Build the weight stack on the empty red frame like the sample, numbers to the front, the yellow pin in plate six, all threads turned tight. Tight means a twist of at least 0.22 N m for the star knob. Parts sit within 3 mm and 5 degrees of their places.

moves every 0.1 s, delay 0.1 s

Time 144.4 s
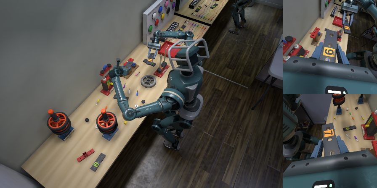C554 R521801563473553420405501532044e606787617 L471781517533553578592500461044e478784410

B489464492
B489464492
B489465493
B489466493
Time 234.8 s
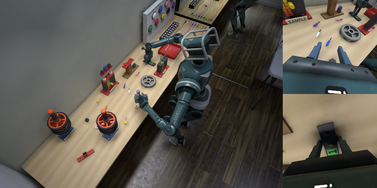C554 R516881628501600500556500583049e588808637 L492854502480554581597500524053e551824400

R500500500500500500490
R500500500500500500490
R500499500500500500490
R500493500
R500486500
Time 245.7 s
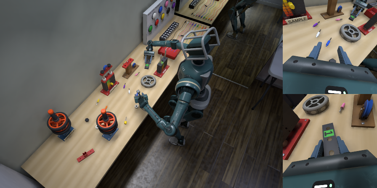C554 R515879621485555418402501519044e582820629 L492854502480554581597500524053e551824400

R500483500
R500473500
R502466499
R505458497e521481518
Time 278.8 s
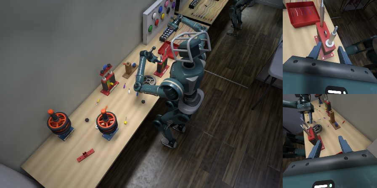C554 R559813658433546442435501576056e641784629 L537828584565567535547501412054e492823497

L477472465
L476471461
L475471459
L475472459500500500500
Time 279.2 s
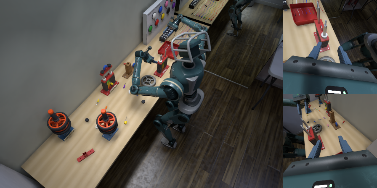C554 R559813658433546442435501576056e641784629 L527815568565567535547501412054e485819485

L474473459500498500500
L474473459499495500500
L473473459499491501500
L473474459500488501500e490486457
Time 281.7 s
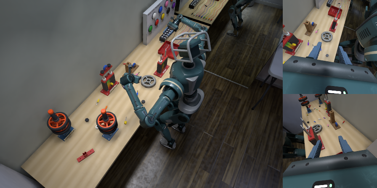C554 R559813658433546442435501576056e640784629 L489777489529563572592501462054e508782396

B502512500
R500500500 L500500500 B502514500
B502517500
B503520500
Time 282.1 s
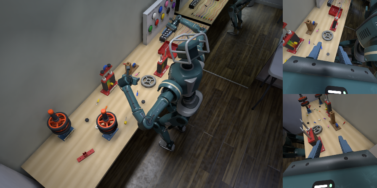C554 R555813653433546442435501576056e635784623 L485777484529563572592501462054e503782390

B503523500
B503525500
B504527500
B504528500
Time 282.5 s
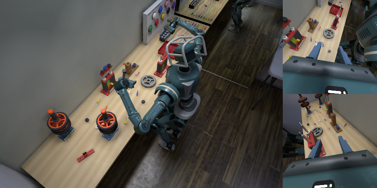C554 R548813645433546442435501576056e628784615 L478777476529563572592501462054e496782382

B504530500
B505532500
B505534500
B505535500
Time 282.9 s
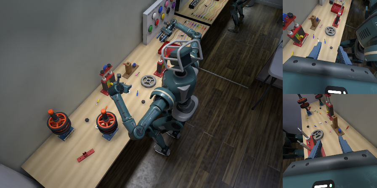C554 R540813636433546442435501576056e621784607 L470777467529563572592501462054e489782374

B505536500
B505537500
B505538500
B505538500
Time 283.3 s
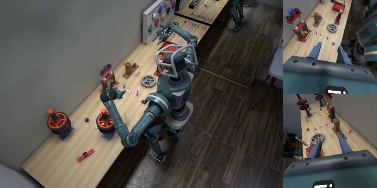C554 R528813622433546442435501576056e608784592 L458777453529563572592501462054e476782359

B506539500
B506539500
B506539500
B505539500
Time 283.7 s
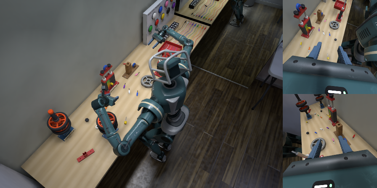C554 R517813609433546442435501576056e597784579 L447777440529563572592501462054e464782346

B505539500
B505538500
B505537500
B505536500
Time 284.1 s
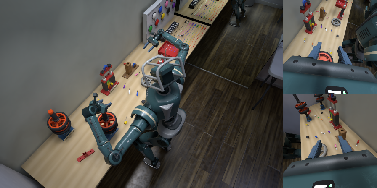C554 R507813598433546442435501576056e588784569 L437777428529563572592501462054e456782336

B505535500
B505533500
B505532500
B505530500
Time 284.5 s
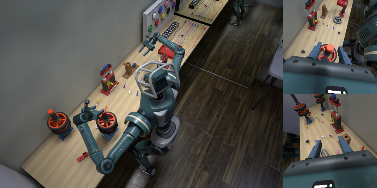C554 R495813585433546442435501576056e575784554 L425777415529563572592501462054e443782321

B504528500
B503526500
B503525500
B503522500
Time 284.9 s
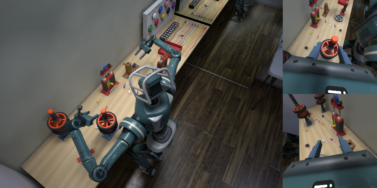C554 R487813575433546442435501576056e568784545 L417777406529563572592501462054e435782312

B503519500
B503517500
B502515500
B502513500
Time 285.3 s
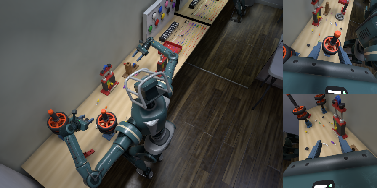C554 R481813569433546442435501576056e562784539 L412777399529563572592501462054e430782306

B501509500
B501506500
B500504500
hold
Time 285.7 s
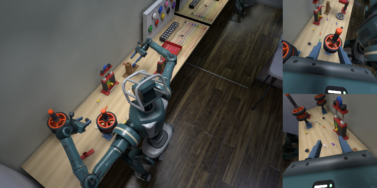C554 R479813566433546442435501576056e560784537 L409777397529563572592501462054e428782304

hold
hold
hold
hold
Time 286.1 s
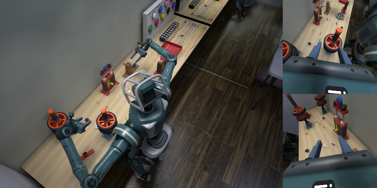C554 R479813566433546442435501576056e560784537 L409777396529563572592501462054e428782304

R495502492
R490506484
R483510474
R477512466
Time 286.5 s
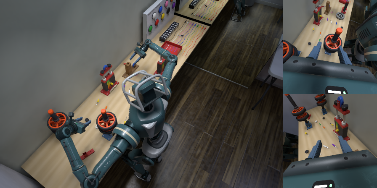C554 R476815561433546442435501576056e563785536 L409777396529563572592501462054e428782303

R473514459500498499500
R471517454501496499500
R471517453502494499500
R471517452502492498500
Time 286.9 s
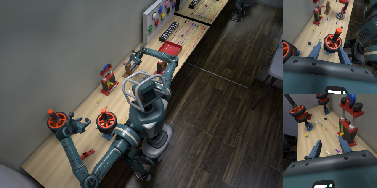C554 R466820545435547440433501574056e563786536 L409777396529563572592501462054e428782303

R471517452502491497500e476494508
R472518453502490498500e472492509
R472517452503490498500e466494509
R472518453503490498500e462496508
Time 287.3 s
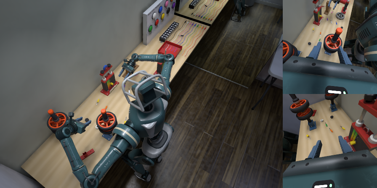C554 R451829520447552433422501562056e550783540 L409777396529563572592501462054e428781303

R472518453503490498500e459495506
R471518452503489498500 Le500501500
R472517453503489498500
R472517453503490498500
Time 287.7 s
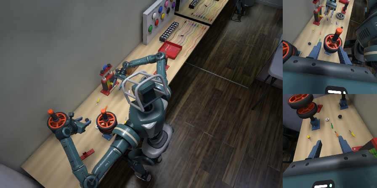C554 R441836501459556428414501550056e535782541 L409777396529563572592501462054e428782304

R471518453503490498500
R471517454503490499500
R472517454504490499500e447503485
R472517453504490499500e444503479
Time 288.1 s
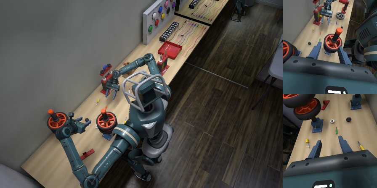C554 R427845477474561425406501534056e506783536 L409777396529563572592501462054e428782303

R472517453503490499500e447506475
R472518455503490500500e450509471
R471517454503490500500 Le498503501
R472516455503492500500
